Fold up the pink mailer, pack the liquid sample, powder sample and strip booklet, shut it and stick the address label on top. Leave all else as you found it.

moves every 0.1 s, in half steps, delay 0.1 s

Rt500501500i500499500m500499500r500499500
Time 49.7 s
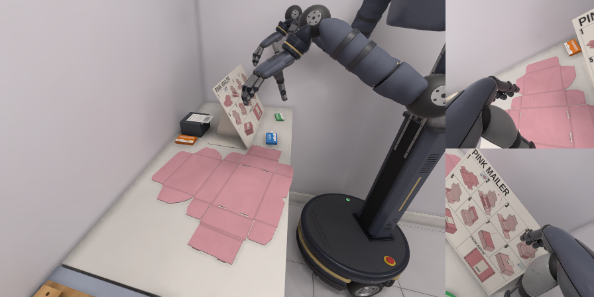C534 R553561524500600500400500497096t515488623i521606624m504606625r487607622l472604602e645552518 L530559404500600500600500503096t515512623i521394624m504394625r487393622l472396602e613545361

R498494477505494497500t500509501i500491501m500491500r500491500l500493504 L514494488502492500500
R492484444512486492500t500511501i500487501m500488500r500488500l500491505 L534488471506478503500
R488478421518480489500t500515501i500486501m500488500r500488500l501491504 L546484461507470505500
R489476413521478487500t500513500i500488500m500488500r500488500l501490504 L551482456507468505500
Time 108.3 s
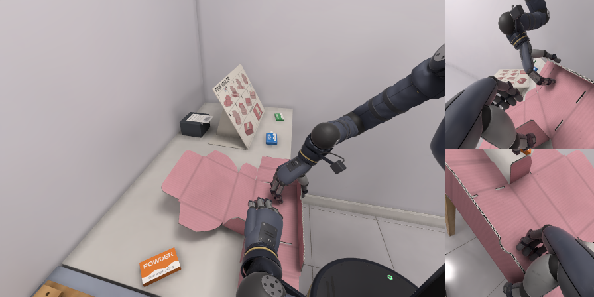C534 R549628369515599501402515488056t515510625i521581625m504580625r488576622l472578609e619598429 L520610325490578562457552427057t516489625i521418625m504417625r487417622l472415609e578597238

L580522451496512467500
L589528469494510466500
L587528493493508470500
L576526516494508475500
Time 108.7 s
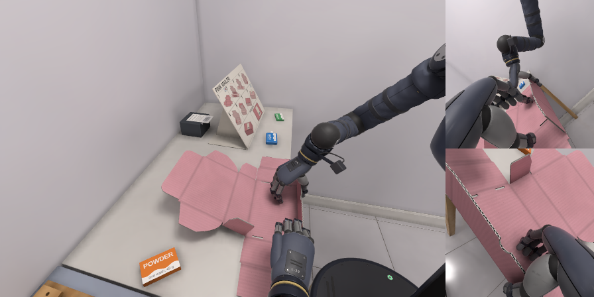C534 R549628369515599501402515488056t515510625i521582625m504580625r488576622l472578609e619598429 L539615315514580559465559428057t516489625i521418625m504417625r487417622l472415609e588597231

L541516534497506481500
L496506546
L466502545
L453500534t499500500
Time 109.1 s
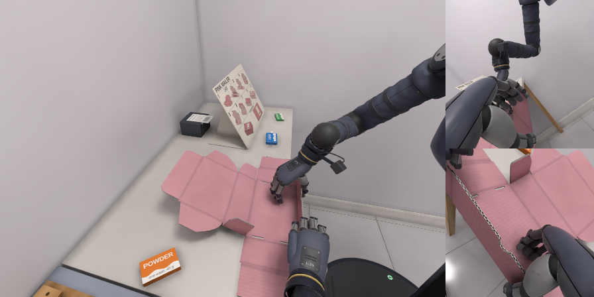C534 R549628369515599501402515488056t515510625i521582625m504580625r488576622l472578609e619598429 L545617323524579557469562428057t516489625i521418625m504417625r487417622l472415609e585599237

L456498533
L462498542
L475500550
L487500552t497500499
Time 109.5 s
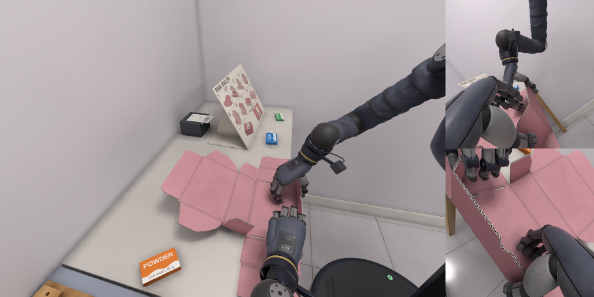C534 R549628369515599501402515488056t515510625i521582625m504580625r488576622l472578609e619598429 L537617331524579557469562428057t517490625i521418625m504417625r487417622l472415609e578600245

L501500553
L514500549
L523500543e504506511
L530502534t499498500
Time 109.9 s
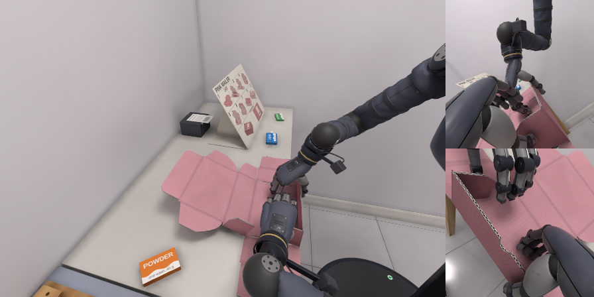C534 R549628369515599501402515488056t515510625i521581625m504580625r488576622l472578609e619598429 L538617341524579557469562428059t514491624i521418625m504417625r487417622l472415609e576602250

L532502524t499497500
L532502516
L523502508t501497501
L509500504
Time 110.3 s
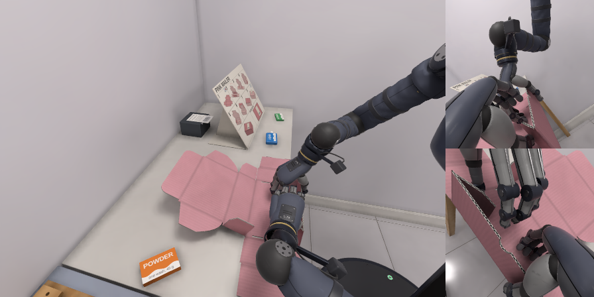C534 R549628369515599501402515488056t515510625i521581625m504580625r488576622l472578609e619598429 L545617346524579557469562428058t513490624i521418625m504417625r487417622l472415609e580603250

L500500502
Lt502498500
hold
Lt502499500
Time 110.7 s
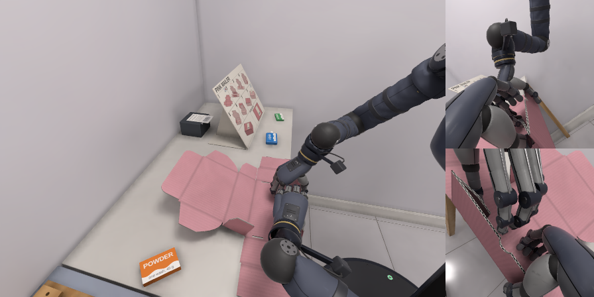C534 R549628369515599501402515488056t515510625i521581625m504580625r488576622l472578609e619598429 L545617346524579557469562428056t514489625i521418625m504417625r487417622l472415609e580603250

Lt502499500
hold
L498502502t502500500
hold
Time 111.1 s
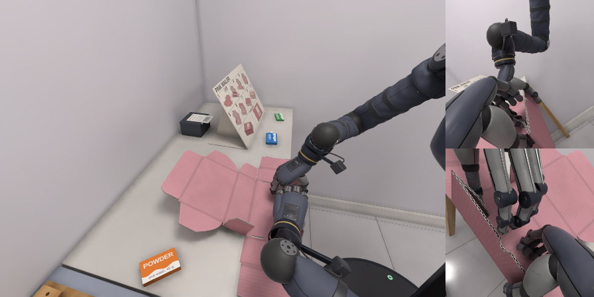C534 R549628369515599501402515488056t515510625i521581625m504580625r488576622l472578609e619598429 L545617346524579557469562428056t515489625i521418625m504417625r487417622l472415609e580603250

hold
L496500499
L471502491
L445502478
L435500454
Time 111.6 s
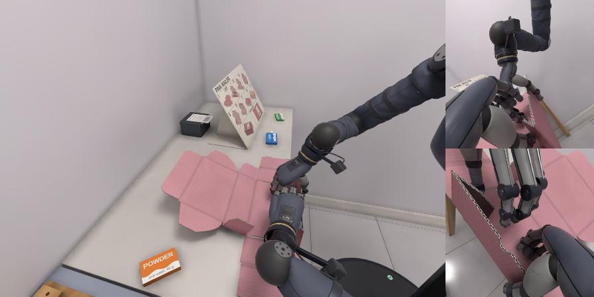C534 R549628369515599501402515488056t515510625i521582625m504580625r488576622l472578609e619598429 L539617344524579557469562428056t516489625i521418625m504417625r487417622l472415609e577602251

L441502431498496500500t500501500
L461500410496488501500t499501500
L482500397494482501500
L495500393491478503500
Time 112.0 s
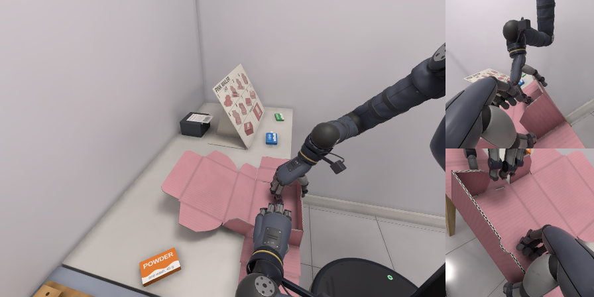C534 R549628369515599501402515488056t515510625i521581625m504580625r488576622l472578609e619598429 L530617325519580557474560424057t515489625i521418625m504417625r487417622l472415609e578598241

L499500392491476503500
L501500392492476501500
L500506398492478501500
L498530420494482501500
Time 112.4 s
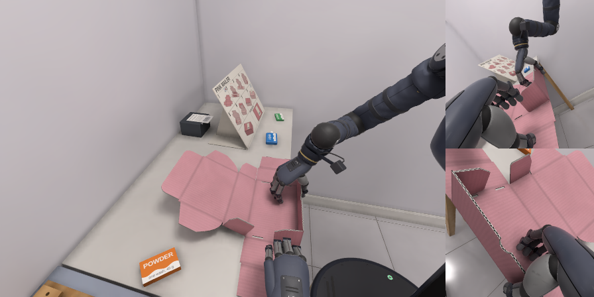C534 R549628369515599501402515488056t515510625i521581625m504580625r488576622l472578609e619598429 L530618301508584554488555417057t515489625i521418625m504417625r487417622l472415609e591592224

L499558451496488501500e531496483
L500570488
L503566517
L507540542
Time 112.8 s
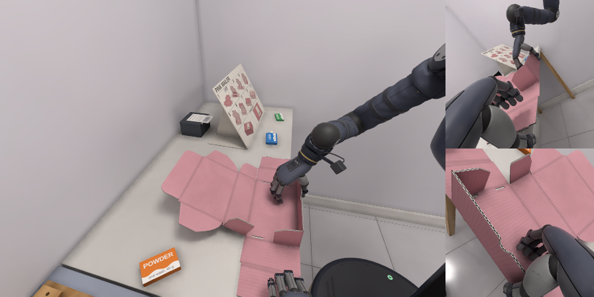C534 R549628369515599501402515488056t515510625i521581625m504580625r488576622l472578609e619598429 L530631297505585553492553416057t515489625i521418625m504417625r487417622l472415609e595594225

L511508553
L509468538498500500500
L503440517
L502428511496500499500
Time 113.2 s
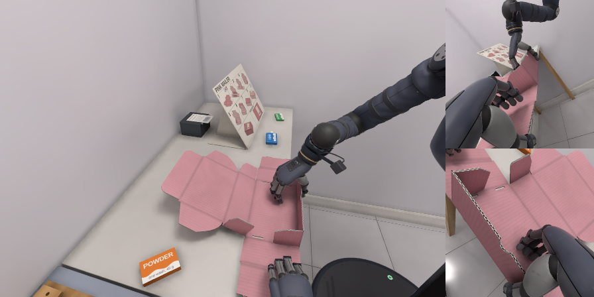C534 R549628369515599501402515488056t515510625i521581625m504580625r488576622l472578609e619598429 L532626304505585552492552415059t515491624i521418625m504417625r487417622l472415609e595594225

L503428519496500501500t500498500
L507428530496500501500
L509428540496500499500t500498500
L511432551496500499500t500497500
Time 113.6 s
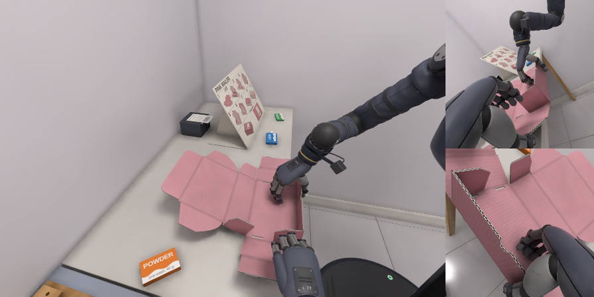C534 R549628369515599501402515488056t515510625i521581625m504580625r488576622l472578609e619598429 L534610310504587549492549413058t515490624i521418625m504417625r487417622l472415609e591591223

L514440559494500501500
L518450568494500501500
L519460577496500499500
L522474583496500499500
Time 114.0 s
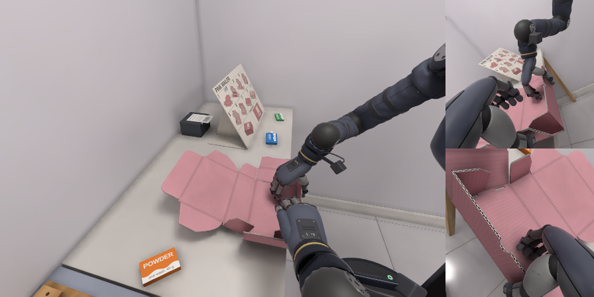C534 R549628369515599501402515488056t515509625i521581625m504580625r488576622l472578609e619598429 L537599324504589545492545411057t515490624i521418625m504417625r487417622l472415609e582590227

L523488587494500501500
L521504585494500501500
L518518578494500501500
L515532564494500501500
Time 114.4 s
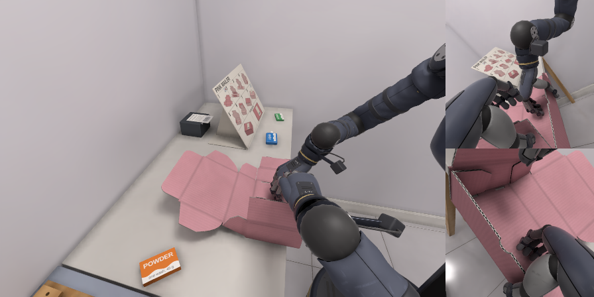C534 R549628369515599501402515488056t515509625i521581625m504580625r488576622l472578609e619598429 L542599341504591540491540409057t515489624i521418625m504417625r487417622l472415609e574595239

L512540549494498501500t501498500
L508544532494498501500
L505538519496500501500
L500504502t501496500
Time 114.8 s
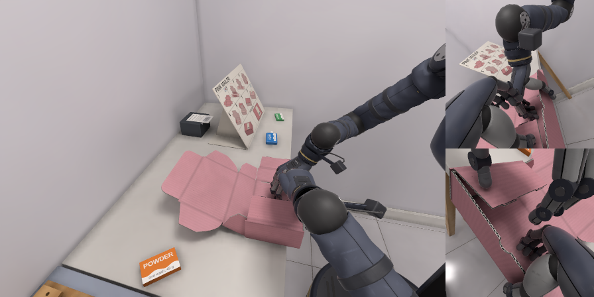C534 R549628369515599501402515488056t515509625i521582625m504580625r488576622l472578609e619598429 L544607348503593536491536407057t515490624i521418625m504417625r487417622l472415609e574598245

L496466489502500498500t501497500
L492444476500500500500
L488438467496500501500
L483444456492494501500t501500500
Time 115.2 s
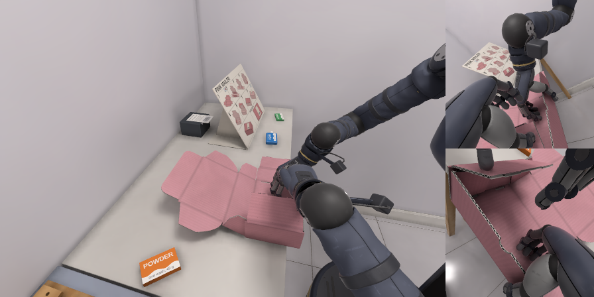C534 R549628369515599501402515488056t515509625i521581625m504580625r488576622l472578609e619598429 L543597344503594535491535407055t515488624i521418625m504417625r487417622l472415609e570594242

L481454450490486498500
L483474450490478498500
L484494452490472498500t500501500
L483506456490468498500t499502500
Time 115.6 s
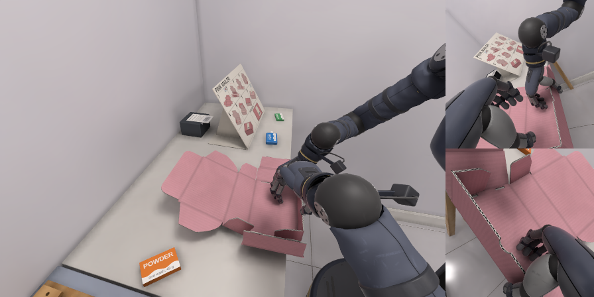C534 R549628369515599501402515488056t515509625i521581625m504580625r488576622l472578609e619598429 L539591333499596528506528404055t516488624i521418625m504417625r487417622l472415609e570588233

L483510456490468498500
L485510457492468499500
L487508461492472501500
L490506478494482501500
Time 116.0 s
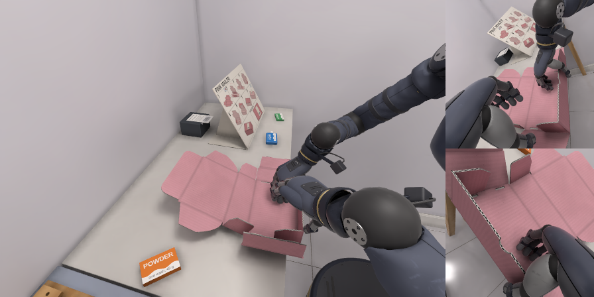C534 R549628369515599501402515488056t515509625i521582625m504580625r488576622l472578609e619598429 L536593323494598521529522407057t515489624i521418625m504417625r487417622l472415609e575585225

L495502493498494500500
hold
hold
R515522507500500510500i500499501 Lt500504500i500495500m500496500r500496500l500496500
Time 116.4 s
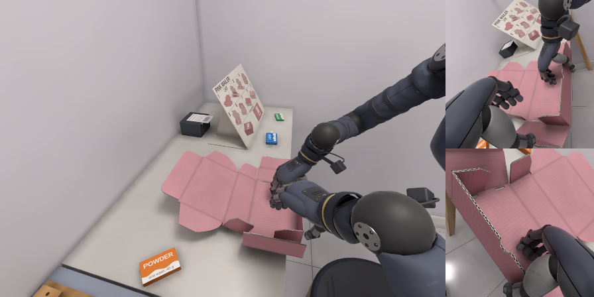C534 R549628369515599501402515488056t515509625i521581625m504580625r488576622l472578609e619598429 L536593322493598520531521407057t515489624i521418625m504417625r487417622l472415609e576584225

R527526509499500526500t500495501i500505502m500507501r500507501l500506500 L498502502t500513500i500487500m500487500r500487500l501492499
R533528510499500530500t500485500i500514501m500514501r500519501l500515498 Lt500520499i500483500m500480500r500483500l500487496
R529530507497500530500t500481499i499520499m500523500r500523500l500524494 Lt500518498i500482498m500482500r500482500l500488495
R521532506496500532500t500484498m500520500r500522499 Lm500489500
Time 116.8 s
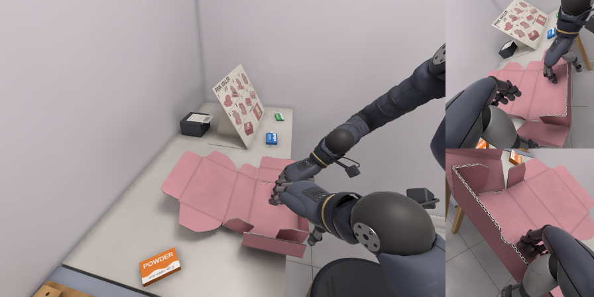C534 R553630370490600498401490489083t515496625i521596626m505590625r487593623l472593607e635599433 L536593322493598520531521407094t515508624i521399625m504398625r487399622l473402606e576585225

R517526505497500530500i500510498m499520500r500514498 Li500495499l499493496
R515500505500498512500m499514499r500507499l500504498 Lt500502500
R511462506501494496500 Lr500499500
R504426509503490484500m500499500
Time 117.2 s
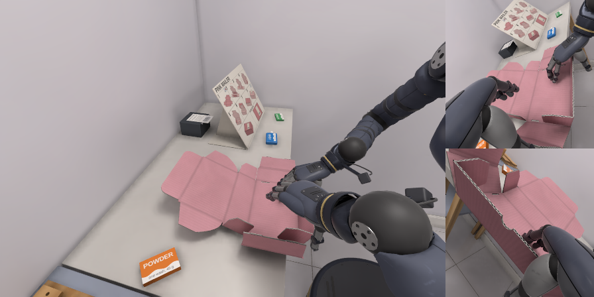C534 R556629371479598497403478487096t515488623i521605624m504612624r487607622l472603603e643598436 L535593322493598520531521407096t515513623i521394624m504394625r487394622l472396602e576585225

R503408515504486478500m500495501e432462537 Ll501501501
R500408522503480484500m500495501e441450546 Ll501500500
R498422532503476492500m500497500 L503504505498498500500
R495448540501472504500 L515516521496486497500
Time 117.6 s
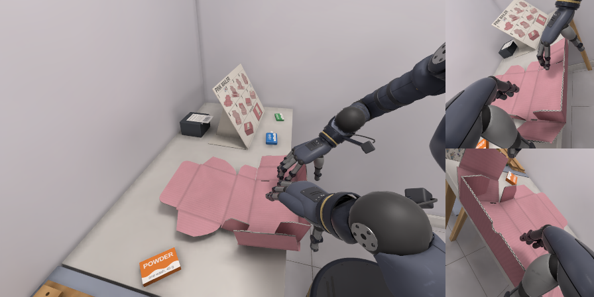C534 R556611376489599498404489474096t515487623i521605624m504607625r487607622l472604602e632588445 L536593322493598519532521407096t515512623i521394624m504394625r487393622l473397603e575585225

R492472545497470516500m500499500 L527530539493474495500l499498499e503544549
R490486547496470520500 L532536548491468494500l499498499
R490490547496470522500 L531536552491466496500
R488492547496470522500 L532538550491466496500
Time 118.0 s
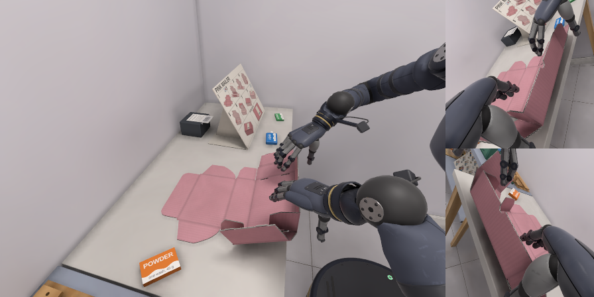C534 R554606386477597493415477453096t515488623i521605624m504606625r487607622l472604602e642574456 L542601331494599512552514416096t515512623i521394624m504394625r487393622l472396602e576595238

R488492547496470522500 L532540548491468494500
R488492545496470522500 L530546548492468497500
R486492544496472520500 L526554545496470499500
R482496542496474520500 L519560532501476504500
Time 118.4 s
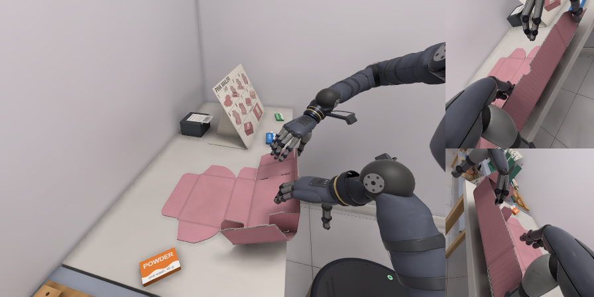C534 R550604395465592484432464437096t515487623i521605624m504606625r487607622l472604602e648559463 L548611342495600506571508430096t515512623i521394624m504394625r487393622l472396602e582605253

R481498535499476518500e505486505 L509566516506484509500
R478502533499478516500e503516494 L504574509510490514500
R474506532497474518500e499542486 L504580509512490514500
R470508533496470522500e490560478 L504576511512490514500
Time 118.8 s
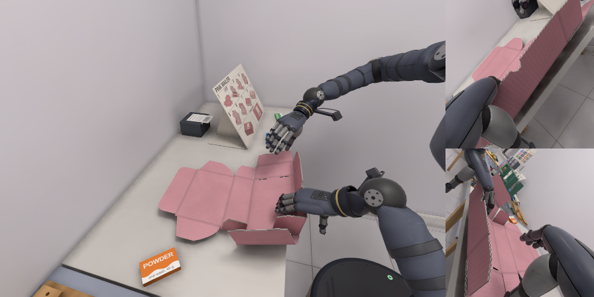C534 R545604403457587476450455427096t515487623i521605624m504606625r487607622l472604602e648561462 L549626345485598511577518439096t515512623i521394624m504394625r487393622l472396602e594608250

R465512534498470522500 L503558509508492512500
R460516531498470522500 L501534504505496507500
R456520529498470522500 L500514500
R452522528498470522500
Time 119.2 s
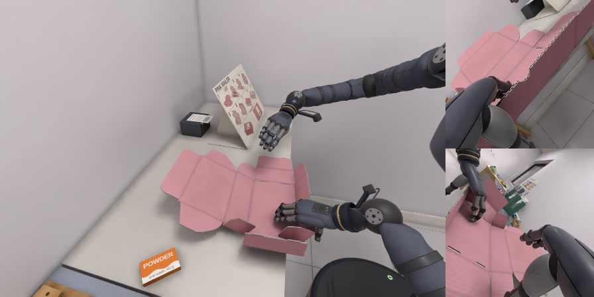C534 R537607409450578463476446419096t515487623i521605624m504606625r487607622l472604602e641575456 L550634347478596515578526443096t515512623i521394624m504392625r487393622l472396602e601610249

R450524530498470520500 L498508500
R450524530498470520500
R452524528498470520500 Lm501502501
R462520522499476516500
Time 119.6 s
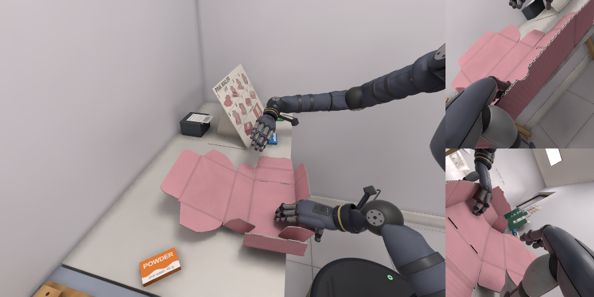C534 R526612415448569450504443418096t515487623i521605624m504606625r487607622l472604602e623582448 L550634347478596516578527443096t515512623i521394624m504392624r487393622l472396602e602610249

R480512511 Lm501503501
Lm501503502
hold
hold
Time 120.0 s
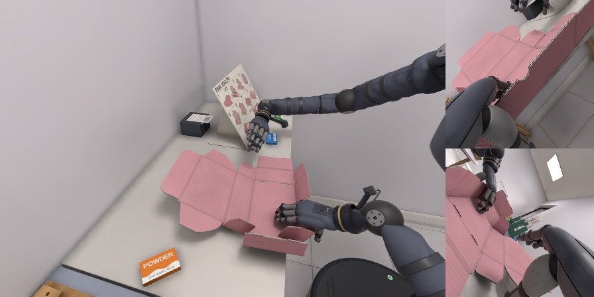C534 R524613416448567447510443418096t515487623i521605624m504606625r487607622l472604602e618582445 L550634347478596516578527443096t515512623i521394624m504392625r487393622l472396602e602610249

hold
Lm501504501
R500502502
hold
hold
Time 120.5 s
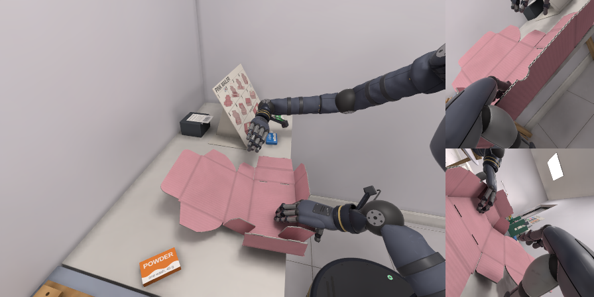C534 R524613416448567447509443418096t515487623i521605624m504606625r487607622l472604602e618582446 L550634347478596516578527443096t515512623i521394624m504393625r487393622l472396602e602610249

hold
R494510501501496504500t500512502i500492501m500492500r500493500l500495503
R488518498503494509500t500517502i500488501m500488500r500488500l500491504 Lm501504501
R487522492503494507500t500515501i500490500m500488500r500489500l500491504
R490526488502498502500t500510499i500494498m500488500r500489500l500493503
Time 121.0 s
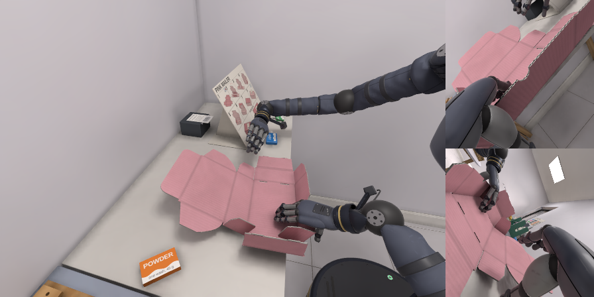C534 R522616416447566447514445418080t515501625i521594627m504597625r487597622l472597606e615583443 L550634347478596516578527443096t515512623i521394624m504393625r487393622l472396602e602610249

R486538475t500508499i500493499m500488500r500488500l500491503 Lm501504502
R480546462i500495500m500495500r500490500l500491502e476514473
R481532450i500494500m500495500r500495500e483510479 Lm501505502
R485506449502502500500t500502500i500499500m500499500r500498500e501510492 Lm501505501
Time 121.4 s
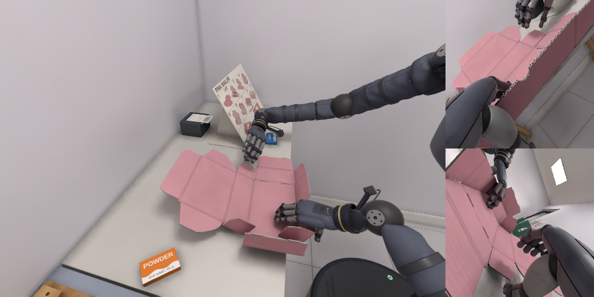C534 R519624409447566446514445418061t515510624i521587625m504586625r488584622l472586609e611585439 L550634347478596516578528443096t515512623i521394624m504393626r487393622l472396602e602609249

R503478452506504499500t500508500i500497500m500498500r500497500l500498500
R516458456511506498500t500514499i500495500m500497499l500497500
R520456455513508498500
R515464450511508498500t500495500i500499500m500499500r500502500l500502500
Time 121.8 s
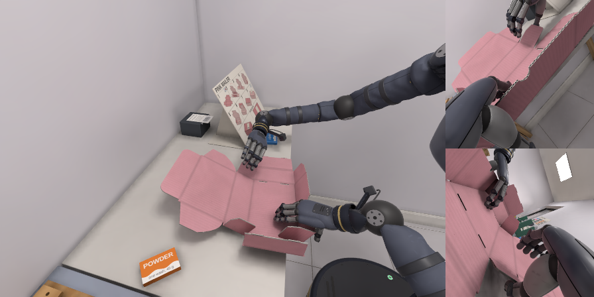C534 R520618399446569453511450414050t515518624i521582625m504582625r488582622l472583609e619586443 L549634347477596516577528443096t515512623i521394624m504393625r487393622l472396602e602610249

R506474444511506496500t500490501i500502500m500501501
R496486442511506496500t500489501
R488498443511506498500t500495500e488496498
R483508446508506499500t500498500e481498493
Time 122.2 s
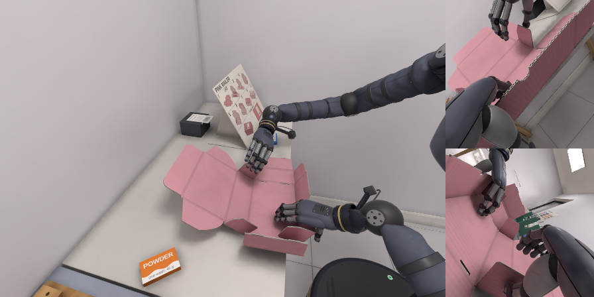C534 R521614388445575462505458410061t515507625i521583625m504583625r488584622l472586609e619584444 L549634347478596516577528443096t515512623i521394624m504393625r487393622l472396602e602609249

R478518453509506497500t500501500
R476526461509506497500t501503500 Lm501505501
R479528472508506499500t501505500
R483526483506504499500t501505500
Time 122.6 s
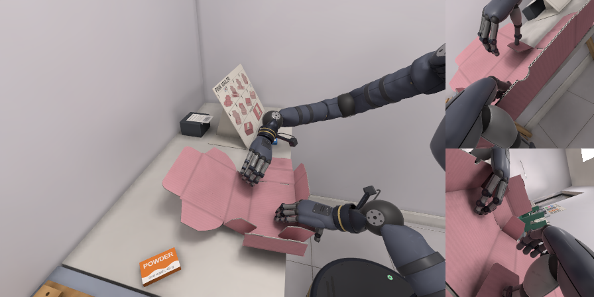C534 R517618378445578470500464407062t515506624i521583625m504583625r488584622l472586609e614585441 L549634347478596516577527443096t515512623i521394624m504393625r487393622l472396602e602609249

R489516492t501505500 Lm501506501
hold
R498502502500500500500t500503500
hold
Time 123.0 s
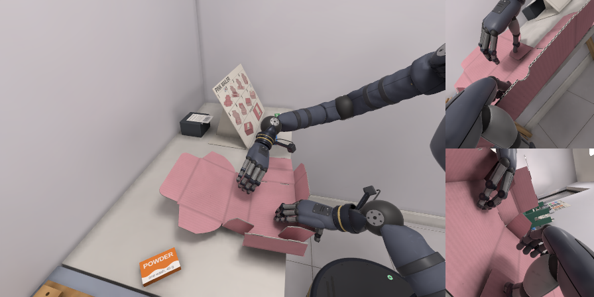C534 R515621377445579472499466406057t515511624i521583625m504583625r488584622l472586609e613586439 L549634347478596516577527443096t515512623i521394624m504393625r487393622l472396602e602609249

R500498502 L498508502t500496501i500504501m500508501r500504500l500503502
R508478514495496495500 L490504512492498486500t500488501i500512501m500514500r500512500l500509505
R519460532487492492500 L480498523486494477500t500488501i500513501
R524458559485492495500 L480498523479496472500t500487500i500513500m500514501r500511500l501509504
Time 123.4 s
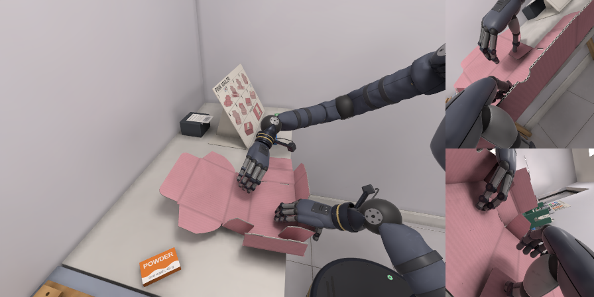C534 R516617378447579469500464407056t515512624i521583625m504583625r488584622l472586609e614584441 L548633348481597514579523444088t515504624i521402625m503400624r487401622l472401605e598611255

R531470577484492497500t500499501 L485498518477500469500t500499500i500503500m501504502l501506502
R544480581485490493500t500499500e537484531 L486502512477502467500t500495501i501500501l500503501
R560488576486490487500t500499500e541480534 L486504512479502468500i501498501
R572492566487490481500e547480533 L488506510479502470500t500490500i501504500m501502501r500506500l500505501
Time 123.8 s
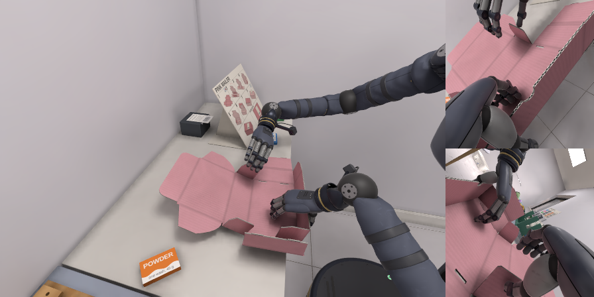C534 R526611394453577457504453412057t515511625i521583625m504583625r488584622l472586609e622581448 L545629351499600501583501444072t515498625i520411626m504410625r487409622l473409608e588611267

R582502555488488476500e548480529 L491510506481502472500t500492500l500505501e450486540
R589510538487488471500e548482525 L495514503485502479500t500492500i501501500m500503500e462486520
R594516517487488469500e551486519 L500516500t500491499i501504500m500505500r500505500l500504500
R594522495489490470500e550490515 Lt500490499i501504500m500505500r500506500l500505500
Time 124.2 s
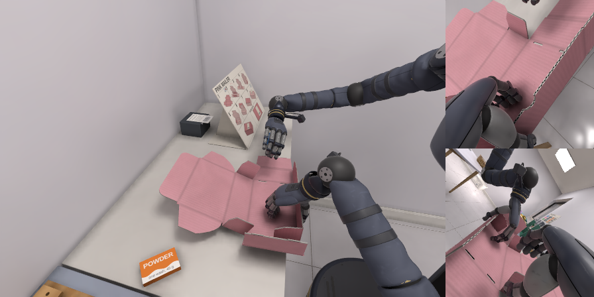C534 R545611403471579446502444417057t515511624i521583625m504583625r488584622l472586609e633577454 L543628352511599493582487444059t515489625i520417625m504413625r487415622l472414609e581609272

R589528479489490470500e545492510 Lt500490499i501506500m500506500r500506500l500505500
R571528464491492472500 Lt500489499i501508500m500506500r500505500l500504500
R547524452494494477500 Lt500492499i501507500r500504500l500503500
R502514456496496487500 Lt500494499i501506500m500501500
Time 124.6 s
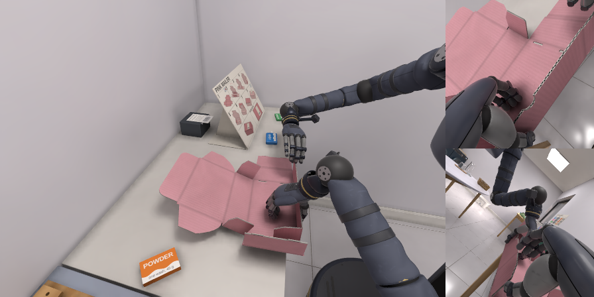C534 R563616397491579440495439421057t515511624i521583625m504583625r488584622l472586609e641577455 L543628352511599493582487444053t516486624i520416625m504420625r487422622l472420609e581609272

R461506467 Lt500496500i501505501
R442500483 Lt500498500i501504501
R442500494 Lt500499500m500499500
R447500490t499500500 Li501503500
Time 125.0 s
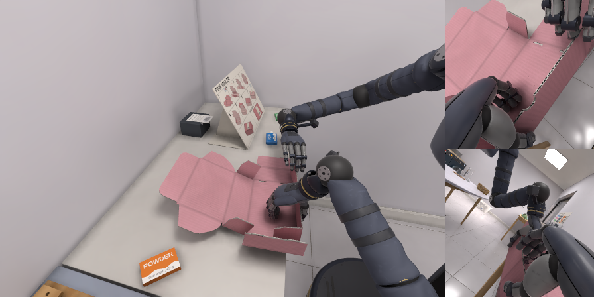C534 R556617391495579439494439421057t517511624i521583625m504583625r488584622l472586609e631581450 L543628352511599493582487444053t516487624i520417625m504420625r487424622l472421609e581608272

R449500479500500500500t498500500 Lt499499500i501502500
R457500466t497500500 Lm500499500
R467500458e468508484 Lt500499500
R482502452t497501500e480506488 Lt500499500
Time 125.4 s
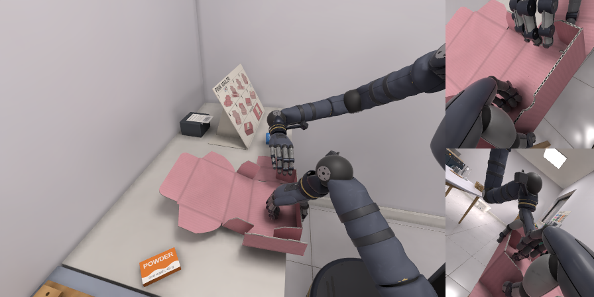C534 R547617386495579439494438422058t516510625i521583625m504583625r488584622l472586609e622584446 L543628353511599493582486444055t515488624i520417625m504419625r487424622l472421609e581609272

R495502450t497502500
R507500452
R513500460 Lt499499500
R518502469
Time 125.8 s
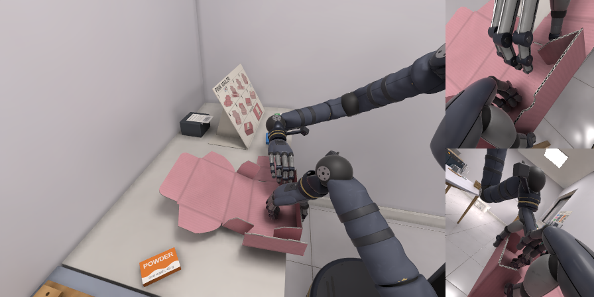C534 R546617375495579439494439421059t513509625i521583625m504583625r488584622l472586609e622585444 L543628352512599493582486444055t516488624i520417625m504419625r487424622l472421609e581609272

R518502477t501502500
R512500488
Rt502503499
R498500500
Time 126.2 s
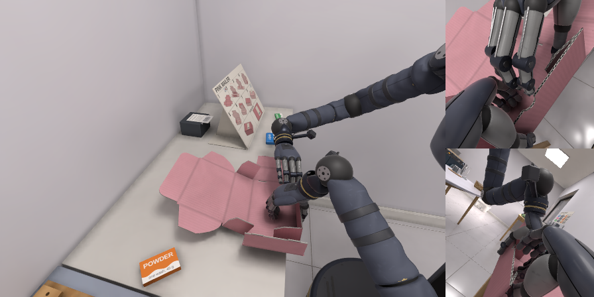C534 R550617371495579439494439421058t513510624i521583625m504583625r488584622l472586609e624586444 L543628353512599493582486444055t515488624i520417625m504419625r487424622l472421609e581609272

R493502503t502502500
R478502518t502501500
R462500540
R462498564499500496500t502500500
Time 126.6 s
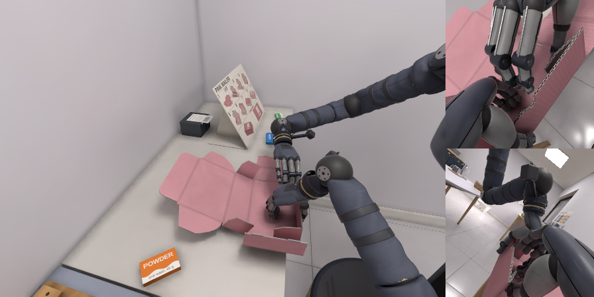C534 R547617374494579439494439421056t515512624i521583625m504583625r488584622l472586609e621586444 L543628352511599493582486444055t515488624i520417625m504419625r487424622l472421609e581609272

R470496578499500494500t501499500
R476488565497502483500e474476510
R478478541495504471500t499499501
R479474525494504464500
